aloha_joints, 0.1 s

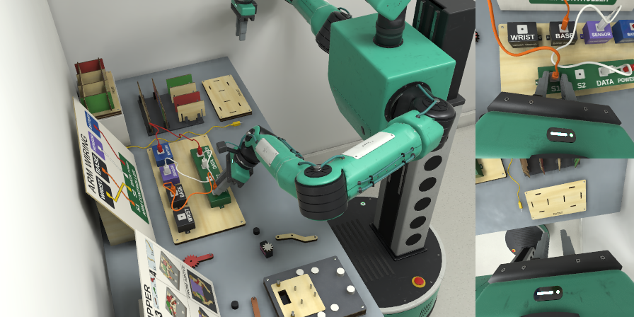R joints 125 98 -90 133 -74 112 -142, 332 -456 258, 14 0 -99, 0 -100 0, 25. L joints 98 26 -113 119 44 -65 93, 575 22 58, 61 -18 -77, -27 -96 0, 25. Torso joints 525. Base. Camera 802 1089 1143, -20 -72 -67, -95 32 -6
[1.716, 0.447, -1.973, 2.069, 0.776, -1.141, 1.631, 0.23, 2.189, 1.708, -1.578, 2.314, -1.291, 1.952, -2.480, 0.23, 0.525, 0.000, 0.000, 0.000]

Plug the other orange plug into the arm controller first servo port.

[1.717, 0.447, -1.973, 2.069, 0.777, -1.141, 1.631, 0.24, 2.188, 1.709, -1.579, 2.314, -1.292, 1.952, -2.481, 0.23, 0.525, 0.000, 0.000, 0.000]
